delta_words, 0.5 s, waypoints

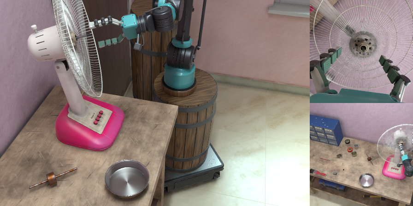R -213 636 1091, -97 20 -13, -12 -88 -46, 113. Camera 1937, 0 66 75, 100 -1 0

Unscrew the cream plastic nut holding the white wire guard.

R left 50 up 1 near 7 tipnear 1 tipleft 1 close 46
